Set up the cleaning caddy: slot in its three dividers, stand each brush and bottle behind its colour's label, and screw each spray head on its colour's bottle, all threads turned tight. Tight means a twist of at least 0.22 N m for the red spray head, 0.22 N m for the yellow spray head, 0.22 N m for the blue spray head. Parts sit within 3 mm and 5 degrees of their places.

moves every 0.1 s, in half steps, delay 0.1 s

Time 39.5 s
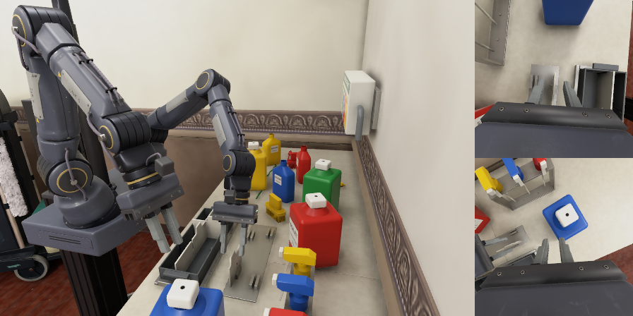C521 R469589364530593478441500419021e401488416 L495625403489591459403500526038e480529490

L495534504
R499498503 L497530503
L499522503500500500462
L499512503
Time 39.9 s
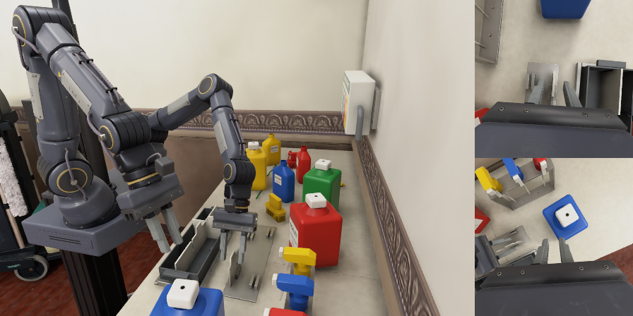C521 R469589364530593478441500419021e401488416 L494632404488590459404500527038e482533489

hold
L498498501
hold
hold
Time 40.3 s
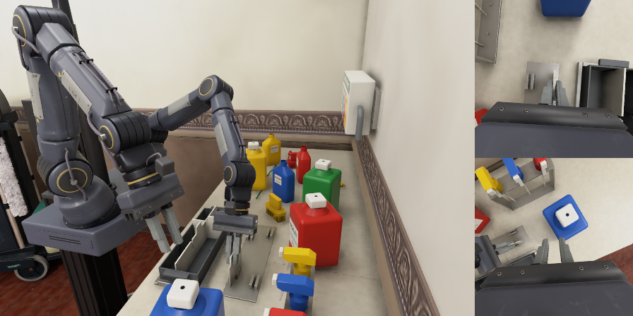C521 R469589364530593478441500419021e401488416 L494633404488590459404500527007e482534489

L499496503
L499486503
L499474503
L497456503500494500500
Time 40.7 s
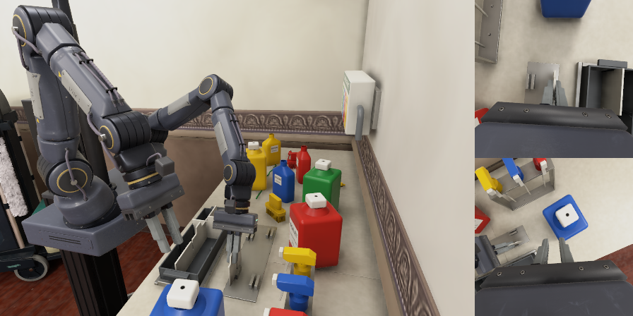C521 R469589364530593478441500419021e401488416 L494632404488590459404500527003e482533489

L495440504500484500500
L484436514500466500500
L472444523500450500500
L468454529502436499500
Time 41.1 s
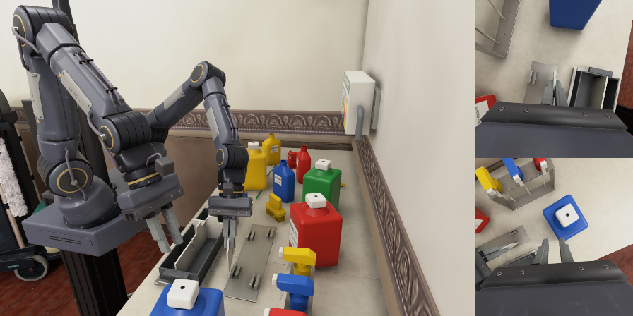C521 R469589364530593478441500419021e401488416 L492620406496590457400500509003e477523491

L469468531502428499500
L471478530500424500500
L471480532500424500500
L470482534502424499500
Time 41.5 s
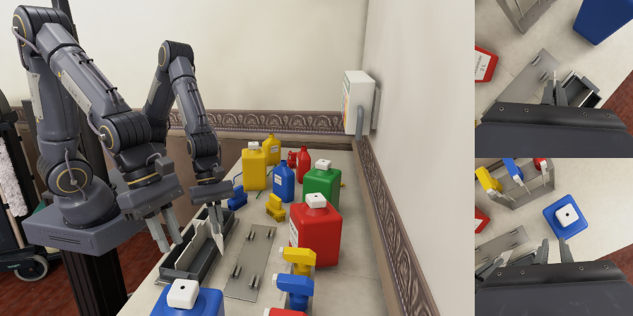C521 R469589364530593478441500419021e401488416 L485614412518590461410499457003e454506485

L468482535502422499500
L464480537500426500500e354494452
L461480538499434498500e368504466
L460490536501446497500
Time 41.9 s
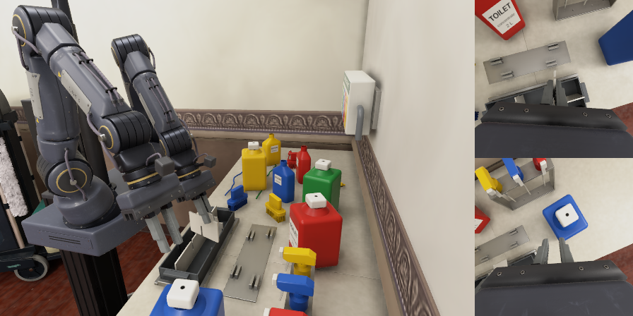C521 R469589364530593478441500419021e401488416 L478610420535591477446499416003e424501474

L465502532502462499500
L477518524500474500500
L490530512500484500500
L496528506500492500500
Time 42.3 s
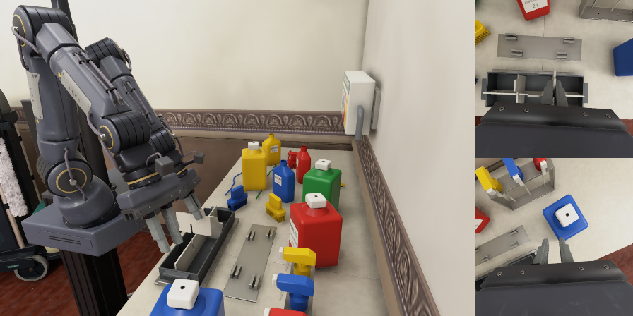C521 R469589364530593478441500419021e401488416 L472612425541590487471500404003e407503470

L497516503
L497508503
hold
hold
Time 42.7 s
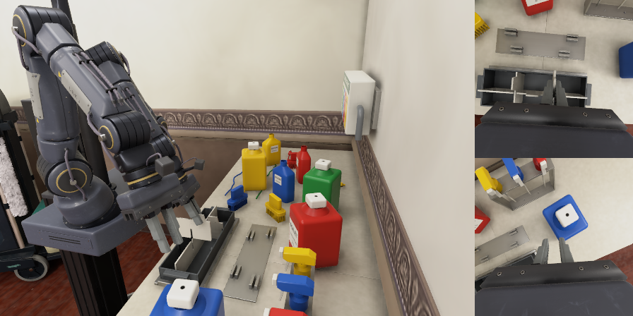C521 R469589364530593478441500419021e401488416 L472615425541590488473500404003e406506467

hold
L499500503
L499504503
L497508503501500502500
L497510503
L499510503
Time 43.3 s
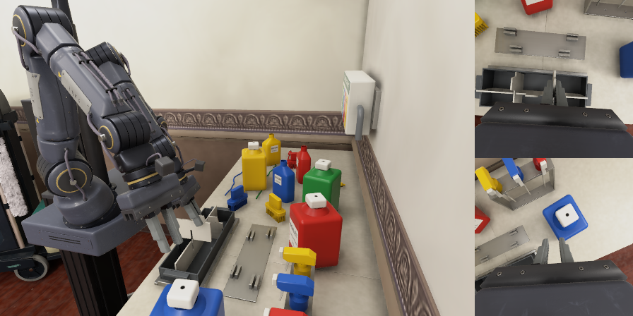C521 R469589364530593478441500419021e401488416 L472616425541590488473500404003e407506466

L499510503
L497510503
L499510503
L499508503
